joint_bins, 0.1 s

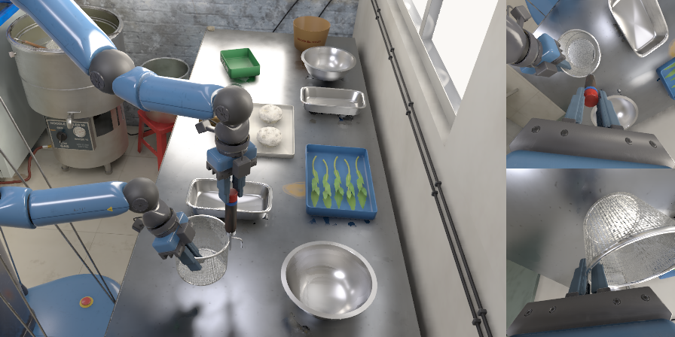R joints -14 2 92 -10 -65 26, 548 -137 894, 49 -4 -87, 16 99 5, 10. L joints -28 50 53 0 -103 -22, 622 -79 1070, -1 -1 -100, 77 64 -1, 25. Torso joints 804. Base. Camera 697 -864 1796, -3 77 -64, 100 7 4

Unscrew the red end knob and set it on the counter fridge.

128 128 128 128 128 128 0 128 128 127 127 128 170 0 128 128 128 128
